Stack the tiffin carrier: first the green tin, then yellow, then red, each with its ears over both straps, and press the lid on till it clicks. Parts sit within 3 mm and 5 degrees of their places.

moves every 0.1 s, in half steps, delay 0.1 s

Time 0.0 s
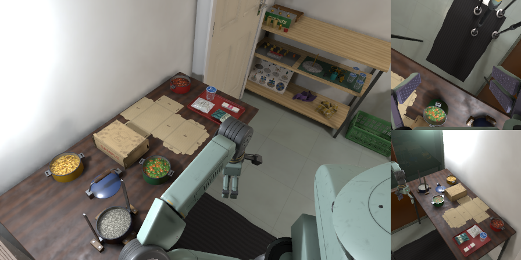C546 R543672369512599510490511401120e486638292

hold
B501499499
B502495497
B504491495
B506486492
B508481489
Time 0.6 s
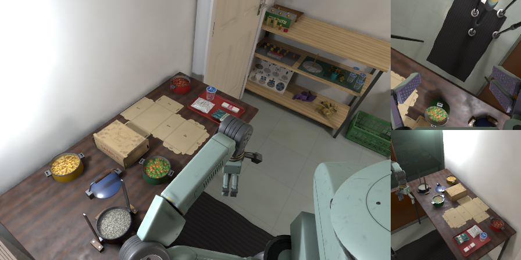C546 R543672371512599510489511401120e485638295

B509477486
B511473483
B512470481
B514466480
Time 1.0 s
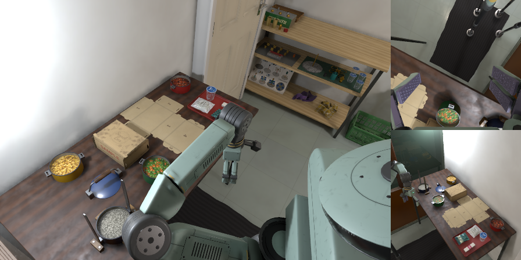C546 R545672385513599509485511402120e484638310

B516462478
B516460476
B517459475
B517457474
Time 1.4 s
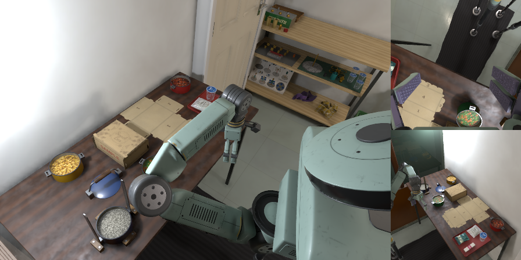C546 R549672406513599508479511403120e483638336

B518455473
B518455473
B518455473
B518456473
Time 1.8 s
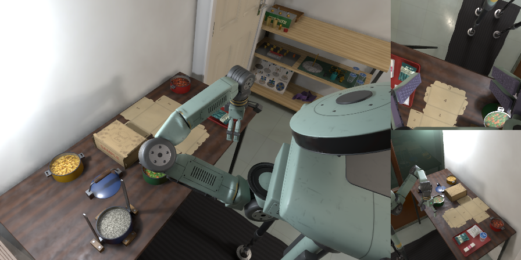C546 R556672432514599507471511405120e485638367

B517457474
B517458474
B516460476
B515463478
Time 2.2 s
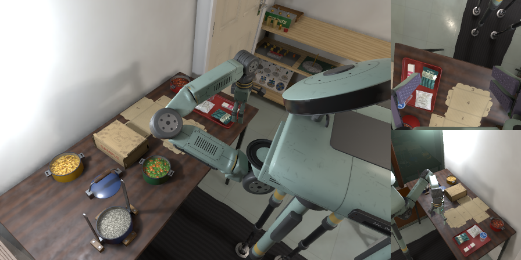C546 R563672453514599506464511407120e489638397

B514465480
B513469481
B512472483
B510477486
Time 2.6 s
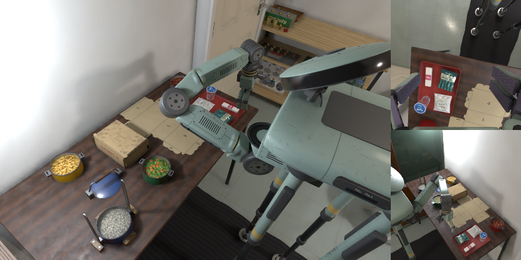C546 R572672473515599505459511410120e494638421

B508480488
B506485491
B504490494
hold
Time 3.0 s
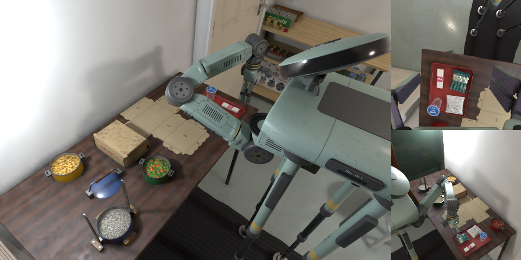C546 R578673487515599504455511412120e497638435

hold
hold
hold
hold
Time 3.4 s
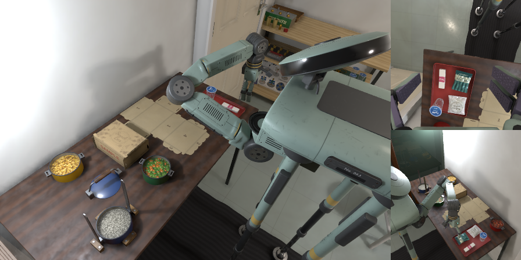C546 R579672487515599505454511412120e498638437

hold
hold
R496502499500496500460
R490504498501490498460
R481508495503482499460
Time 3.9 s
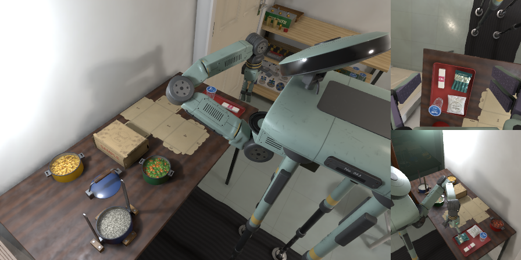C546 R578673487515599505456511411118e497638436

R471512491503476497460
R462512488503470497460
R457510488506464496460
R457508488506464496460
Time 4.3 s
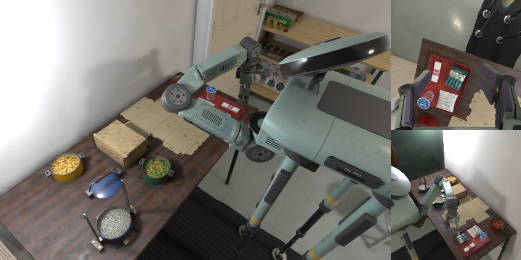C546 R572675486516598510474514404086e494640428

R456508485503464497460
R455506483503464497460
R455504483506462496461
R453504482506462496500
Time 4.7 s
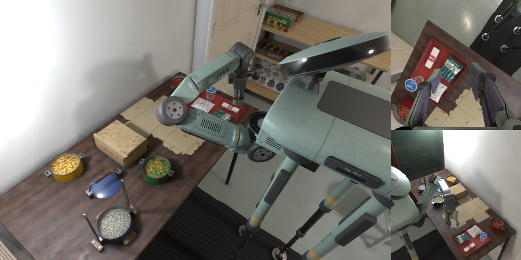C546 R563676482515597518501518402049e491642413

R456504481503462497500
R456504481503462497500
R457504479506462496500
R457502479506462496500
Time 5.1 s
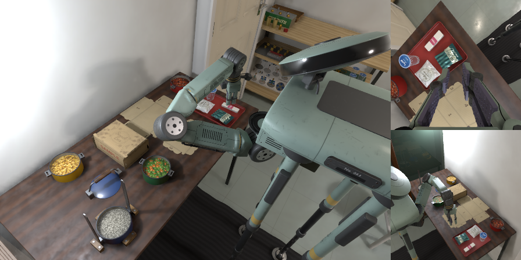C546 R553677479512596526529521407024e491645398

R457502479503464497500
R457502479503462497500
R457504477503462497500
R460504476506464496500
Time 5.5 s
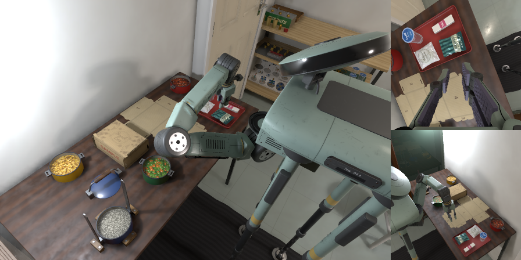C546 R544678474506595531554523419024e494648383

R458504475506464496500
R459502474503464497500
R461502474503462497500
R461504474505462498500
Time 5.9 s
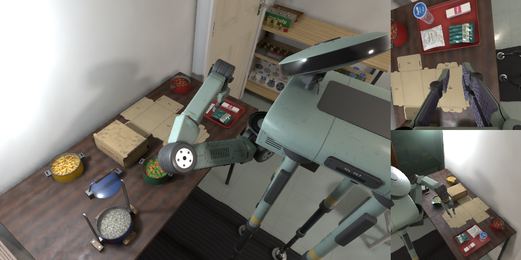C546 R535679469500593536575524438024e499650370

R461504472506462496500
R460504470504462495500
R459504472503464497500
R462504471503464497500
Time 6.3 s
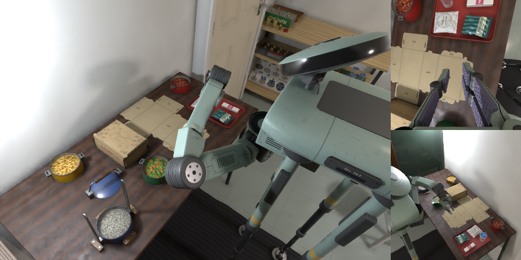C546 R526679463492592538590523462024e505652359

R466504472503464497500
R464506471505464498500
R463506469506462496500
R463506467504462495500
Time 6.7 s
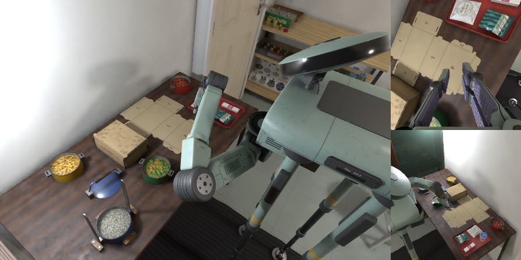C546 R519681457484591538597522488024e512654350

R463506467503462497500
R465508468503462497500
R466508466506462496500
R467510464506462496500
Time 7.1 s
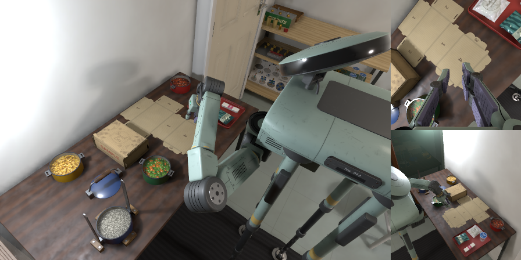C546 R512682450478591536597519513024e520654342

R467510464505462498500
R470512465503464497500
R470512465503464497500
R470512465504462495500
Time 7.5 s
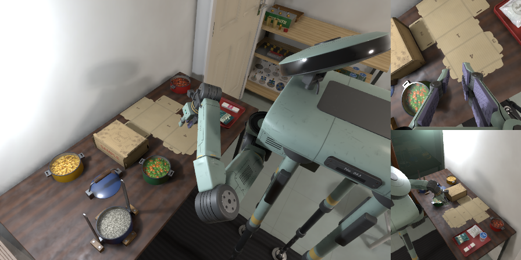C546 R504684442470590532589514543024e528655336

R470514465504462495500
R471516463506462496500
R473518464505464498500
R475520465503464497500
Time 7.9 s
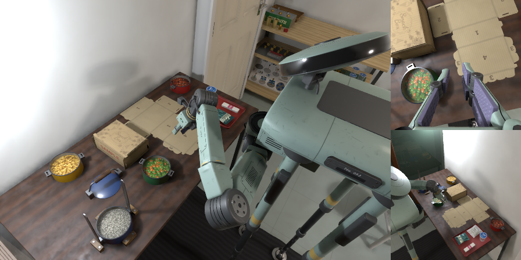C546 R498687435466590527576510564024e534655332

R475522465503462497500
R475524465503460497500
R479526466506462496500
R482530468506464496500
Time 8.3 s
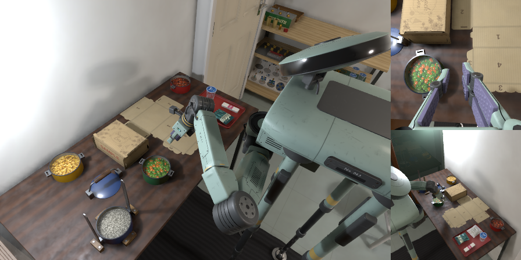C546 R493692428461590520556506582024e540654330

R484532470503464497500e517490496
R486530475503466497500e511486500
R488528481503472497500
R492520486503480499500
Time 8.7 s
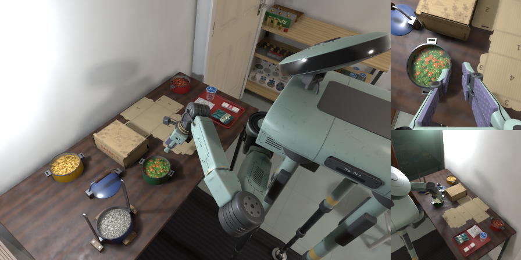C546 R489699421460591512530501595024e543653329

R497514492501488498500
R499506497500494500500
hold
R500500500500500500500
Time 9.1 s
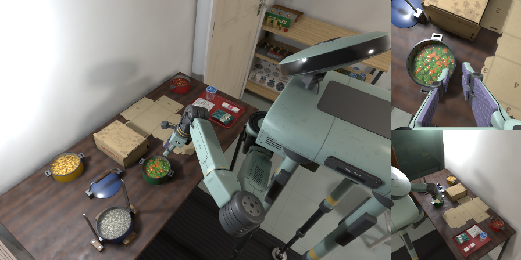C546 R488702420459591509522500597024e543653329

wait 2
R496504500
R491510501
R484520502
R478528502
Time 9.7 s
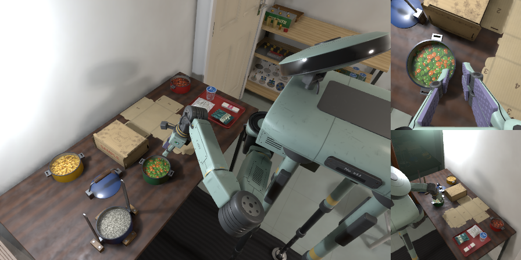C546 R487703420460591509522500597024e543653329

R477530504
R480530503
R484528502
R489526502
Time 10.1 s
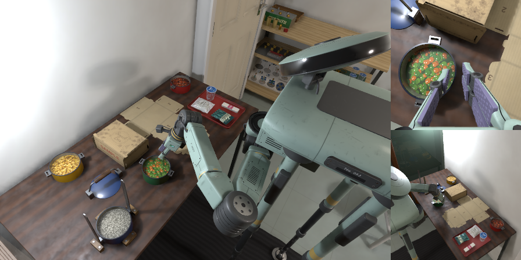C546 R483709420460591509522500597024e539656330

R492520503
R495512502
R498504499500498500500
hold
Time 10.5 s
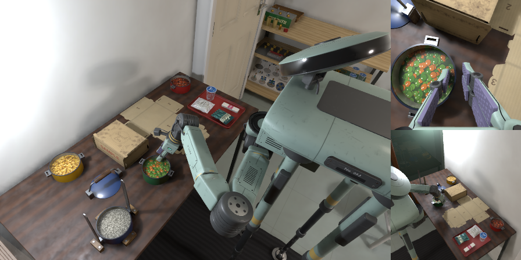C546 R481713421460591509523500597024e537658330

hold
R500500500500500500476
hold
hold
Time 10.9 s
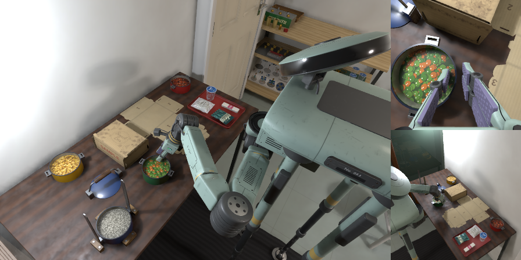C546 R481713421460591509522500598024e537658330

hold
hold
hold
hold
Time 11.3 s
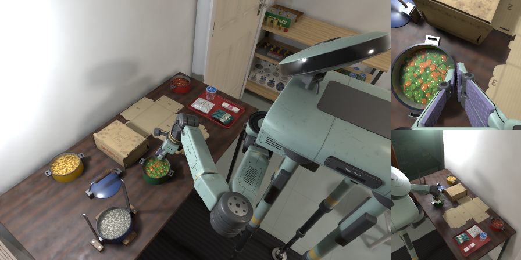C546 R481713421460591509522500598003e537658330

hold
R500498500
R500492500
R500482500
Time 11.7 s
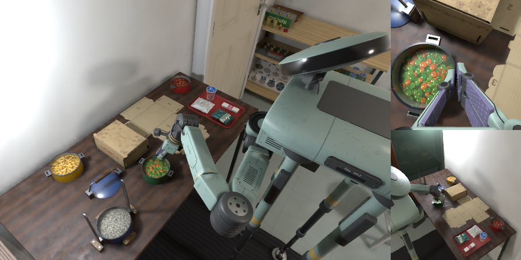C546 R481713421460591509522500598003e537658330

R500468500
R500454500
R500444500
R500446500
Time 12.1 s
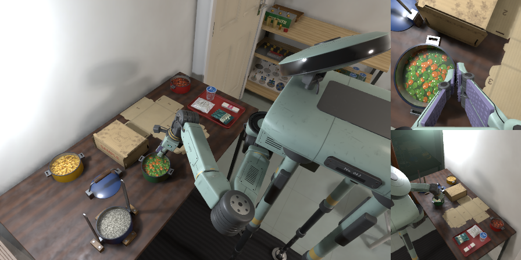C546 R481707421460591510522499598003e538655331

R500458500
R500474500
R500488500
hold
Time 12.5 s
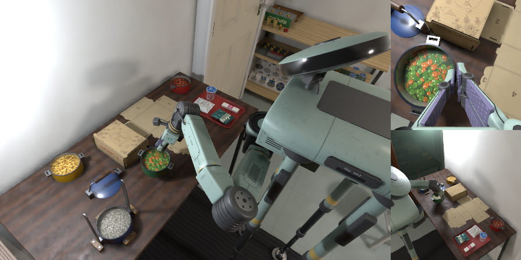C546 R481699421460591510522499598003e539652331

hold
hold
R500490494497496501500
R499478487497492501500
R495456474498482499500
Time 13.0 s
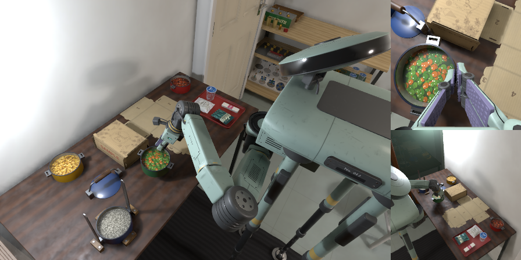C546 R481698420460591509521500598003e539651331

R491440462500474500500
R488426453498470499500
R487418444498464499500
R486416441498462499500
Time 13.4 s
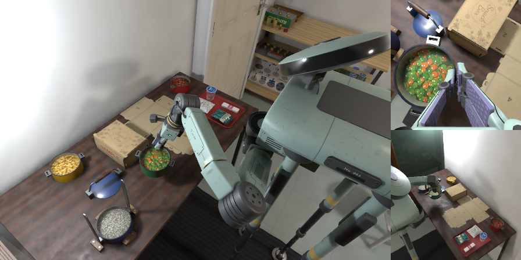C546 R479686413459591502504500600003e543645332

R484420440497464501500e505484504
R480420435498462499500e500488504
R479428432498462499500e500486506
R478432428498462499500e493492506
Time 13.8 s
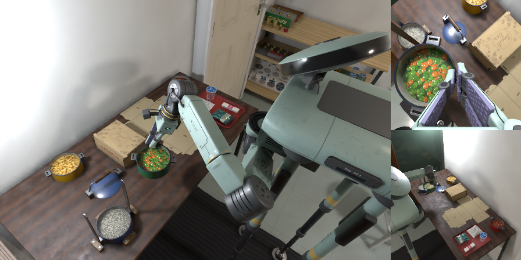C546 R475669400461592491476500597003e546639333

R475438426497464501500e485500505
R468450421498464499500e487500506
R466460421498464499500e487498506
R462470415498464499500e489496506
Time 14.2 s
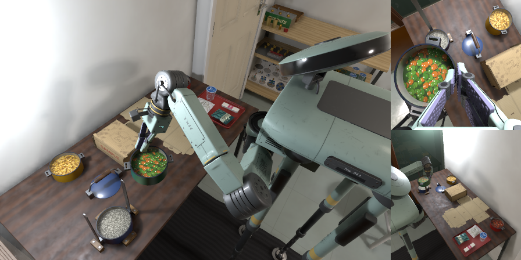C546 R470656384466592481451500587003e544638334

R458480413496464499500e485498507
R452488413496462499500e481498510
R448494418498462499500e475496514
R445498419498464499500e468500516
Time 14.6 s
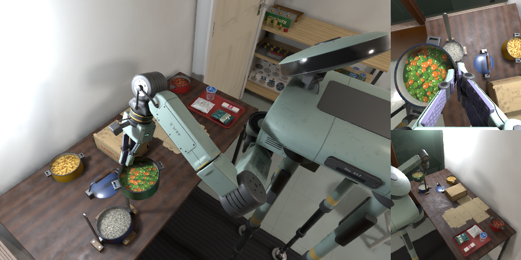C546 R462652368472592474432501574003e541638336

R440500421496464499500e462498522
R445502432496468500500
R451500443497472501500e461500524
R464500460497480501500
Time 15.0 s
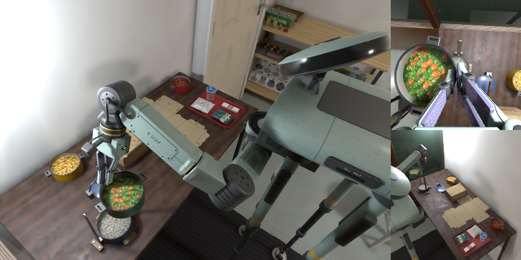C546 R449651350482593466414502550003e534637340

R475502476498488499500
R488500491
R495498496498498499500
hold
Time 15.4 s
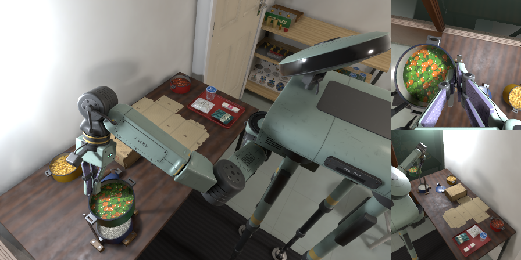C546 R444652344486592465409502541003e529638343

hold
hold
hold
R495500509499500497500
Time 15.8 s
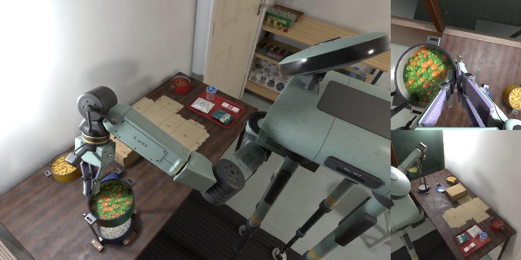C546 R443652344486592464409502541003e529638343

R485500518
R472502530499500497500
R462504539499500497500
R461512541497500497500
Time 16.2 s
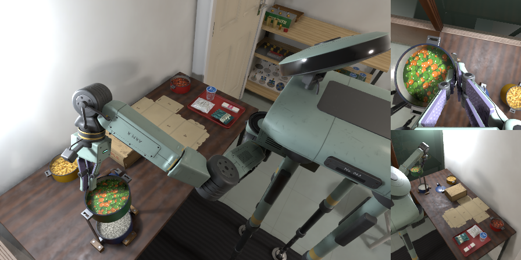C546 R440652347487592464409503541003e525637346

R468522533495500496500
R482536519496500494500
R493544508498500495500e494512498
R497544503498502495500e507504494
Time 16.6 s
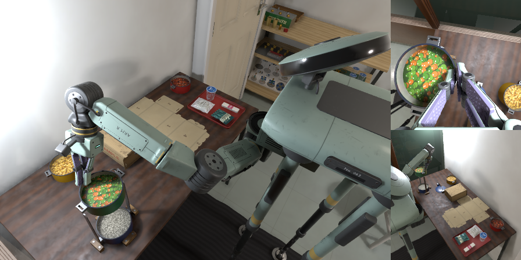C546 R433657354490592462409506540003e518638351

R500536500e509502493
R502524501
R503516499
R500510500
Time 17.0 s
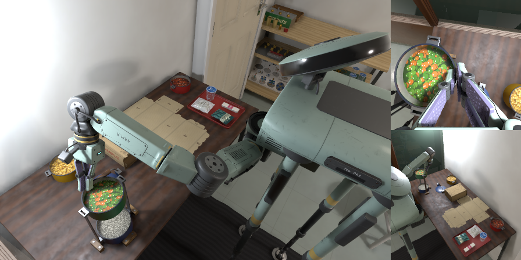C546 R433665354491592461409508541003e519640350

R500506500
hold
hold
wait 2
R502504501
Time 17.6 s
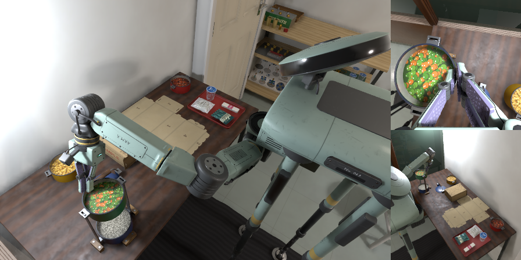C546 R433667354491592461409508541003e519641349

R502516501
R500532500
R500546500
R500556500
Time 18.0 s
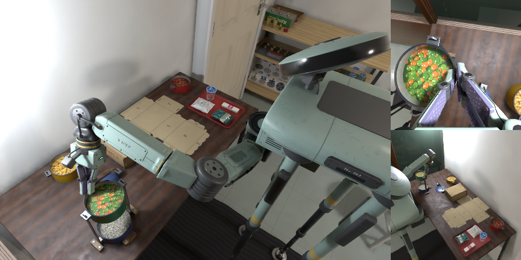C546 R433672354491592461409508541003e519642348

R502560501e509508488
R501556503e510504491
R502554501e504516491
R500558500e500526489
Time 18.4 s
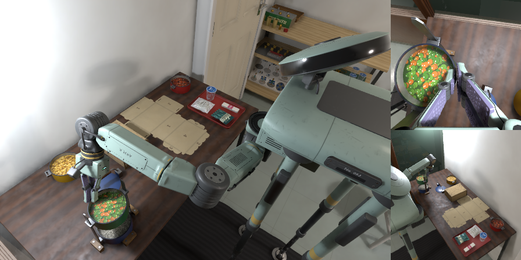C546 R433683354491592461409508541003e521645345

R500556500e502524490
R500554500
R502546501
R502534501
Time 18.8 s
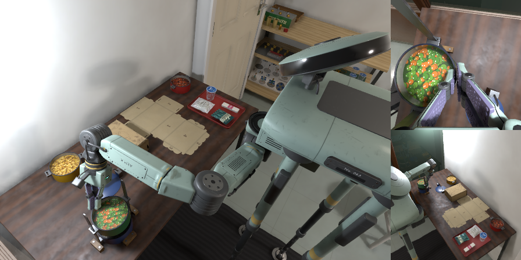C546 R433697354491592461409508541003e521651342

R502522501
R500512500
R500506500
hold
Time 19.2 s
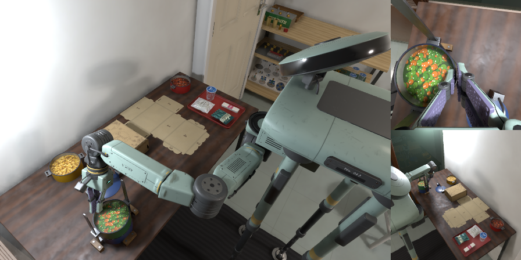C546 R433702354491592461409508541003e521654341

hold
R500502500500498500518
hold
R500502500501500498500
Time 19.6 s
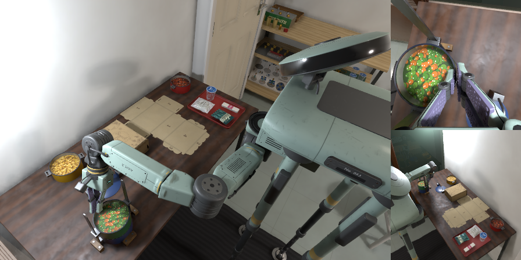C546 R433702354491592461409508540005e521654341

hold
hold
hold
R501496503
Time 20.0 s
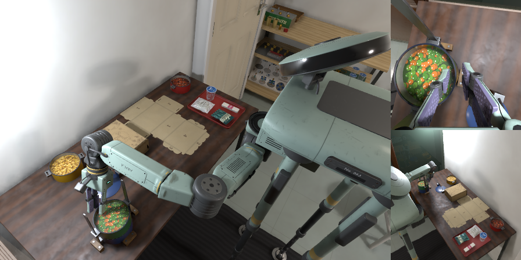C546 R433702354491592461409509541024e521654342

R500488504
R500478511
R497466518502502501500
R487462529502508501500
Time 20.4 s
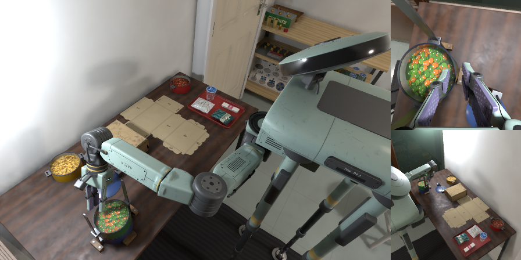C546 R433700355491592461409509541024e521653342

R473464537503514499500
R456478543505522498500
R440490552508528497500
R431500557510532497500
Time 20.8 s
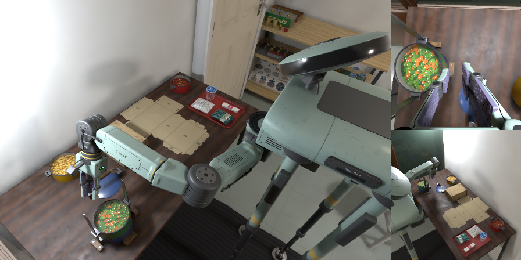C546 R428693363488593465414508550024e516650347

R429506558510534497500
R427510562510536497500
R429514563510536497500
R432518560510534497500
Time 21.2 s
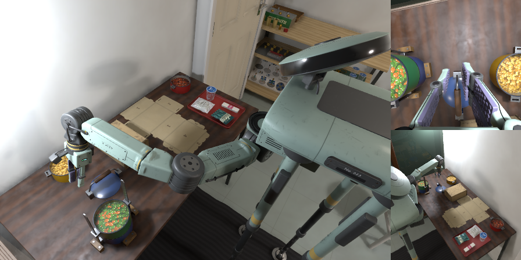C546 R411694377484596477431506572024e505652358

R437522559509532499500
R442526557507532498500
R449528549507530498500
R460524538506524500500
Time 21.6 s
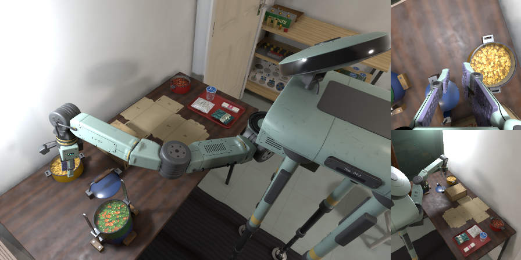C546 R398699389482598487450503587024e496656373

R474520524504514501500
R486512514502508501500
hold
hold
